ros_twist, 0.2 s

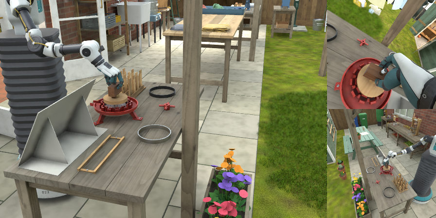R 542 -520 937, 5 14 -99, 94 -35 0, 32, tips 15 23 124, 24 69 125, 6 70 125, -10 43 56, -22 42 51. Base. Camera 705 -2153 1509, 5 92 -40, 100 -6 -1

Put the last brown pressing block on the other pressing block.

twist: {linear: {x: 0.000, y: 0.000, z: 0.000}, angular: {x: 0.00, y: 0.00, z: 0.00}}
gripper: {position: 0.035}
thumb: {thumb_x: -0.001, thumb_y: -0.038, thumb_z: 0.005}
index: {index_x: 0.002, index_y: 0.025, index_z: 0.005}
middle: {middle_x: 0.001, middle_y: 0.026, middle_z: 0.005}
ring: {ring_x: 0.000, ring_y: 0.000, ring_z: 0.000}
little: {little_x: 0.000, little_y: 0.000, little_z: 0.000}
cmd_vel: {linear: {x: 0.000, y: 0.000}, angular: {z: 0.00}}
